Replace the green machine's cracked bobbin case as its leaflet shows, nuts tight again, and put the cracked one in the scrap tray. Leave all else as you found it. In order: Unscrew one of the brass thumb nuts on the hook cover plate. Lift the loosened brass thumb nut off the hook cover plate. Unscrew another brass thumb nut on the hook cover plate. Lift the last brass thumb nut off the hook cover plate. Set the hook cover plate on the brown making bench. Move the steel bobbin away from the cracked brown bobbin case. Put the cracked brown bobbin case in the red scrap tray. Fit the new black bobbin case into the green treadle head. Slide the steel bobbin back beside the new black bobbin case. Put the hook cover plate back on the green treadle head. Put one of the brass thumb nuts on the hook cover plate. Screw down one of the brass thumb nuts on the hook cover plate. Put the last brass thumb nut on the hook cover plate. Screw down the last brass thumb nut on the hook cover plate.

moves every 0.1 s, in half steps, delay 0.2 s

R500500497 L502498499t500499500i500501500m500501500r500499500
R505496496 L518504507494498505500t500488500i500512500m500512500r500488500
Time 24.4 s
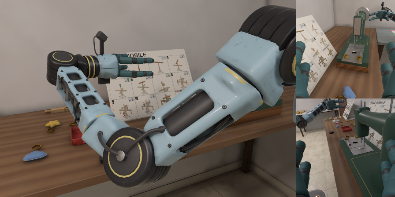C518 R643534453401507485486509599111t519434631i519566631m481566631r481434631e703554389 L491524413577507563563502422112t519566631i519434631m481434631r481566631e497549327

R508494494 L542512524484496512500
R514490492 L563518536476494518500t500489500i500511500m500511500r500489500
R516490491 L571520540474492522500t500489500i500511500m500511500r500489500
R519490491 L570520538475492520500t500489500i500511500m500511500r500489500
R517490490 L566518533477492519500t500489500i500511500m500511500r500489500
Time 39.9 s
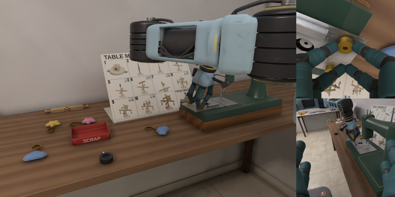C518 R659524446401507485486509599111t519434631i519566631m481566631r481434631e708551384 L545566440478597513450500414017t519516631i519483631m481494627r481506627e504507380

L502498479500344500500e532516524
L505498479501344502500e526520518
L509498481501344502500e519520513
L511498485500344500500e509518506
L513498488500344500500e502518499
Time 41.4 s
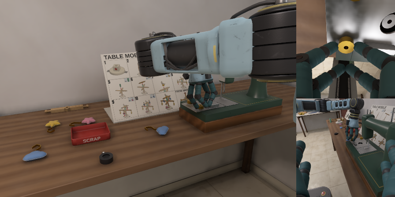C518 R659524446401507485486509599111t519434631i519566631m481566631r481434631e708551384 L551566435513597477586500551023t519520631i519481631m481491628r481509628e506514380

L482492496500640500500e525480521
L483492500500652500500m500495501r500505501e519474516
L482494503500654500500
L484498505500656500500m500498500
L484498509500656500500
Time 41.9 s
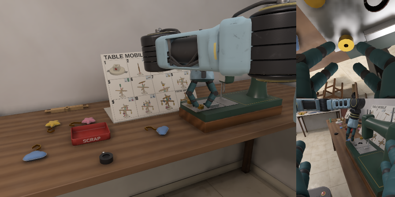C518 R659524446401507485486509599111t519434631i519566631m481566631r481434631e708551384 L548565434493597475596500472029t519523631i519477631m481479631r481521631e510510384

L487498512500656500500r500501500e491482494
L491498514500656500500e481480487
Re498498501 L496500515500656500500e478480484
L499500516500656500500e473484480
L505498516500656500500
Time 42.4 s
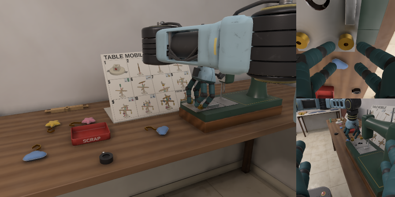C518 R659524446401507485486509599111t519434631i519566631m481566631r481434631e708551384 L545564437475597495521500402029t519523631i519477631m481478631r481522631e507507382

L508498514501656502500
L509498513501654502500
L511498509500654500500e462494465
L515498507500656500500
L517498503500656500500
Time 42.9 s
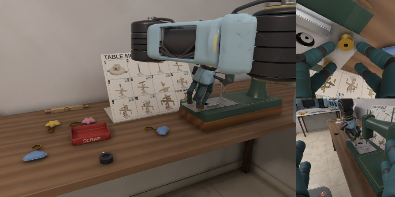C518 R659524446401507485486509599111t519434631i519566631m481566631r481434631e708551384 L546564441483597519424500435029t519523631i519478631m481478631r481523631e500505376

L518500497502656499500
L518502494502656499500
L516504491502656499500e491512487
Re500498500 L513506488502656499500e498510497
L511506485502656499500t500495500i500505500m500505500r500495500e505508506
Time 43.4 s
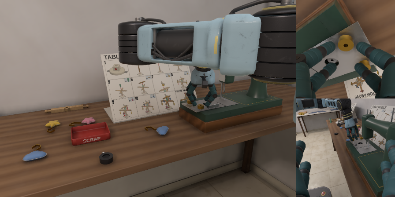C518 R659524446401507485486509599111t519434631i519566631m481566631r481434631e708551384 L550565442509597523407500536029t519523631i519478631m481478631r481523631e495507370

Re502504503 L509508481502656499500e513514515
L507504485502630499500t500495500i500505500
L502500489502584499500t500495500i500505500m500505500r500495500
L501500492502542499500t500498499i500505498m500503499r500497499
L499500496t500493497i500512495m500510496r500490496
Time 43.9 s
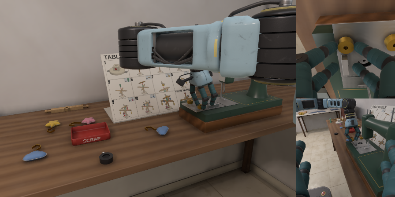C518 R659524446401507485486509599111t519434631i519566631m481566631r481434631e708551384 L553566439525597505481500598021t519519631i519481632m481482631r481518631e497509372

Lt500488495i500519492m500516493r500484493
Lt500487495i500520492m500516493r500484493
Lt500487495i500520492
L499498498500492500500m500507497r500493497
L498498504500452500500
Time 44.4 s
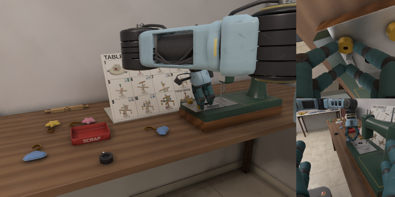C518 R659524446401507485486509599111t519434631i519566631m481566631r481434631e708551384 L553566438526597502493500600018t519517630i519483631m481494627r481506627e497509373

L496498508500406500500t500490496i500517493m500504498r500496498
L491498511500370500500t500494498i500511496m500499501r500501501e485488483
L488498511500352500500t500492498i500513495m500501500r500499500e489482488
L485498511502346499500t500490497i500515494m500503499r500497499
L483498507502344499500t500489496i500518493m500506497r500494497
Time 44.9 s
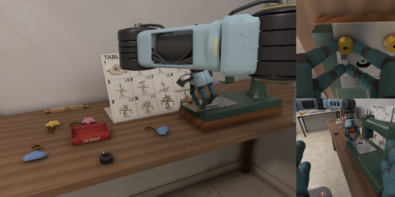C518 R659524446401507485486509599111t519434631i519566631m481566631r481434631e708551384 L552566440521597514446500584018t519517630i519483631m481493627r481507627e495508370

L482498503502344499500t500488496i500520493m500507497r500493497
L480498500502344499500t500488495i500521491m500508496r500492496
L480498497500344500500i500520492e528492532
L482498493500344500500e534494537
L483498490500344500500e538496539
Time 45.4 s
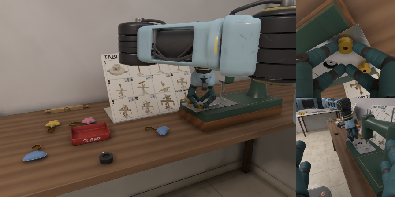C518 R659524446401507485486509599111t519434631i519566631m481566631r481434631e708551384 L548566442498597525400500493017t519517630i519483631m481494627r481506627e498506373

L485498486501344502500e541500539
L488498484501344502500
L491498481501344502500
L495498479501344502500
L499498478501344502500e532516524
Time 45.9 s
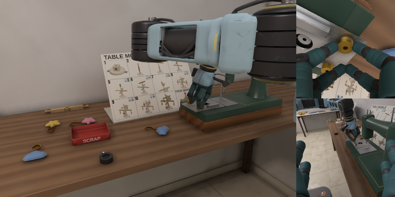C518 R659524446401507485486509599111t519434631i519566631m481566631r481434631e708551384 L545566440477597510459499409017t519517630i519483631m481494627r481506627e505506380

L505498479501344502500e530514520
Re498500501 L507498480500344500500e521516515
L510498483500344500500e513518508
L514498485500344500500e504518502
L516498488500344500500
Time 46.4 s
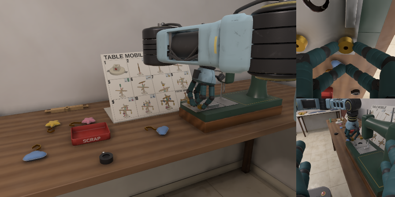C518 R659524446401507485486509599111t519434631i519566631m481566631r481434631e708550384 L545566436480597484561500421017t519517630i519483631m481494627r481506627e510510384

L517498493500344500500
L518498497500344500500
L516498501500352500500t500491497i500515494m500505497r500495497
L511496502500392500500t500497499i500505498m500502499r500498499
L506496501499438498500t500501500i500499500m500499500r500501500e489498491
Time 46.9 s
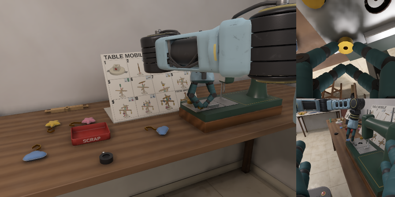C518 R659524446401507485486509599111t519434631i519566631m481566631r481434631e708551384 L549566434504597475599500516017t519517630i519483631m481494627r481506627e507514381

L502494499t500503500i500497500m500497500r500503500
L499494498500500500500t500504500i500496500m500495500r500505500
L494494495500546500500m500496500r500504500
L488494494500594500500t500501500m500494501r500506501
L484494495500630500500m500492502r500508502
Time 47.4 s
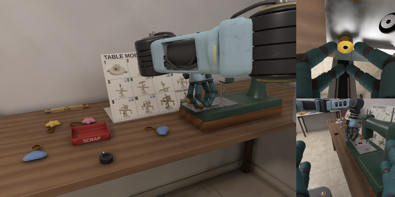C518 R659524446401507485486509599111t519434631i519566631m481566631r481434631e708551384 L551565435513597477587500549025t519521630i519479631m481491627r481510627e506513380

L482494496500648500500t500500501i500499500m500491503r500509503
L481494501500652500500t500501501m500492503r500508503e519482516
L482494503500654500500m500494502e509476509
L483498507501656502500t500501500r500503501e504478505
L485498511501656502500r500502501e493478498
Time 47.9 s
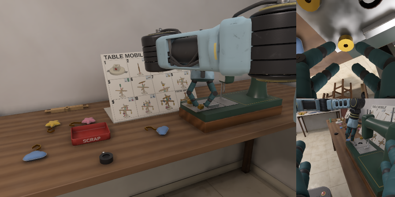C518 R659524446401507485486509599111t519434631i519566631m481566631r481434631e708551384 L547564434491597476593500462028t519522631i519478631m481481630r481520630e510511384

L489498513500656500500e488480494
L493498515498656501500e481484487
L497498517498656501500e473484480
L500498517500656500500e471486477
L503500515500656500500e462488468
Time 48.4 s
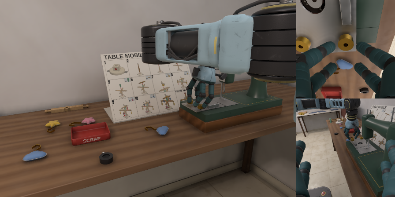C518 R659524446401507485486509599111t519434631i519566631m481566631r481434631e708551384 L545564438475597497511500401029t519523631i519478631m481478631r481522631e507507382

L509498513500656500500
L511500509500656500500
L513498508500654500500
L515498504502654499500e468502466
L516498501502656499500e473504470
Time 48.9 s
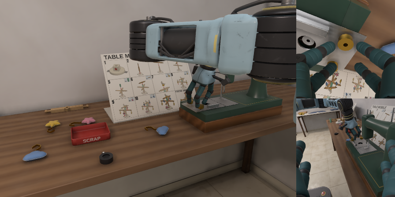C518 R659524446401507485486509599111t519434631i519566631m481566631r481434631e708551384 L546564441485597521417500444029t519523631i519478631m481478631r481522631e500505375

L518500497502656499500e478506474
L515504494502656499500e483508480
L516506491502656499500
L512506486502656499500t500495500i500505500m500504501r500494500
L511504485502656499500
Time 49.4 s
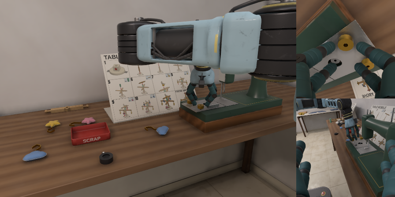C518 R659524446401507485486509599111t519434631i519566631m481566631r481434631e708551384 L551565442512597522411500546029t519523631i519478631m481478631r481522631e495507370

L507504482502648499500t500495500i500505500m500504500
L505504486502608499500t500495500i500505500m500505500r500496500e516506518
L503502490502562499500t500496498i500507497m500507497r500493497
L501500494502526499500t500492496i500514494m500514494r500487494
L499500496t500488495i500520491m500517492r500483492
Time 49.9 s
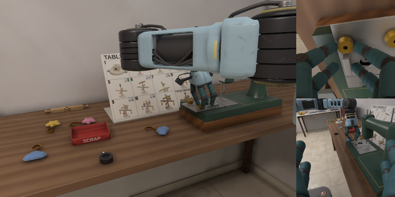C518 R659524446401507485486509599111t519434631i519566631m481566631r481434631e708551384 L553566439525597503486500599019t519517631i519482632m481483631r481516631e497509373

Li500518492
Li500519492
Lt500488496m500508497r500492497
L498498501500474500500
L496498505500428500500
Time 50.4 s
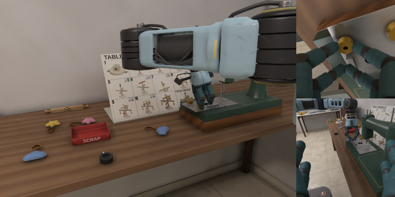C518 R659524446401507485486509599111t519434631i519566631m481566631r481434631e708551384 L553566438526597502492500600017t519516630i519483630m481494627r481506627e497509373

L493498510500386500500
L491498511500360500500
L488498511500350500500e494484492
Re499494498 L484498509502346499500e501482502
L482498506502344499500
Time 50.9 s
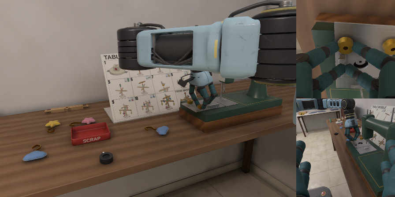C518 R659524446401507485486509599111t519434631i519566631m481566631r481434631e708551384 L552566441520597516437500578016t519516630i519483630m481494627r481505627e495508370

L481498501502344499500
L482498499500344500500
L481498494500344500500e529494533
L483498490500344500500
L483498487501344502500
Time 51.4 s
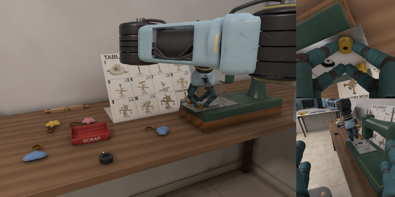C518 R659524446401507485486509599111t519434631i519566631m481566631r481434631e708551384 L548566442495597525402500482016t519516630i519483630m481494627r481505627e498506374

L487498485501342502500
L489498481501342502500e540508535
L493498480501344502500e537506530
L497498480501344502500
L502498479501344502500
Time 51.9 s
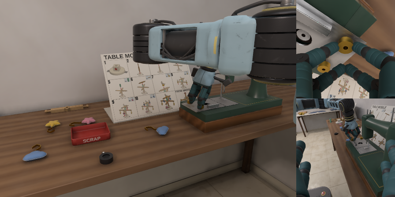C518 R659524446401507485486509599111t519434631i519566631m481566631r481434631e708551384 L545566439475597504480499402016t519516630i519483630m481494627r481505627e506507381

L506496481501344502500
L509498481501344502500
L513498483500344500500e508514504
L515496487500344500500
L516498491500344500500
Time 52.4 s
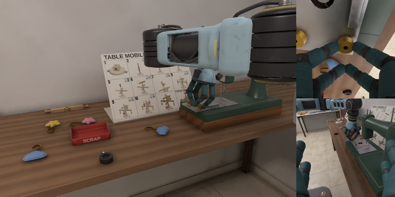C518 R659524446401507485486509599111t519434631i519566631m481566631r481434631e708551384 L546566435482597482569500428016t519516631i519484630m481494627r481505627e510511384

L516498495500344500500
L516498498500344500500
L513498501500370500500
L507498500499416498500
L503496500
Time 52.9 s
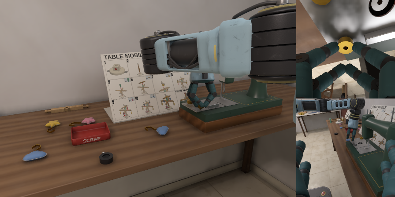C518 R659524446401507485486509599111t519434631i519566631m481566631r481434631e708551384 L550565434507597476596500527016t519516631i519484630m481494627r481505627e507515381

L502494499
L500492497500496500500
hold
hold
hold
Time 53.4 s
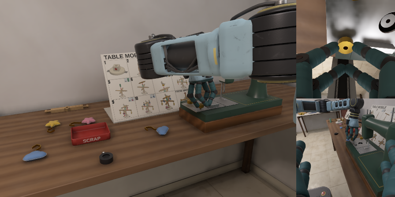C518 R659524446401507485486509599111t519434631i519566631m481566631r481434631e708551384 L551565435514597478586500551016t519516631i519484630m481494627r481505627e506515380

L499498498
hold
L499498498500506500500
L495498496500540500500e510486510
L490496493500580500500
L485494493500612500500
L483494497500626500500
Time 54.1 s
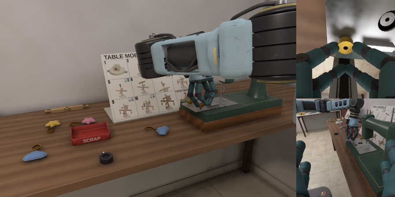C518 R659524446401507485486509599111t519434631i519566631m481566631r481434631e708551384 L551564434511597476591500542016t519516631i519484630m481494627r481505627e507514381

L484492499500630500500e520472517
L484492502501632502500e515464514
L485494503501632502500e506462508
Re501500502 L485494506500632500500e501470502
L486494508500632500500e494476499
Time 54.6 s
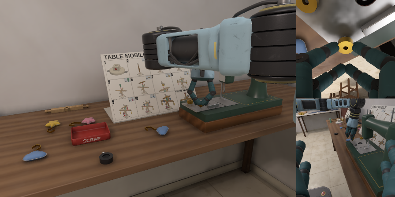C518 R659524446401507485486509599111t519434631i519566631m481566631r481434631e708550384 L547563435489597477591500458016t519516631i519484630m481494627r481505627e510508384

L488492511500632500500
L494494512500632500500
L497494512500632500500
L498494514498632501500
L501494519500630500500e476488480
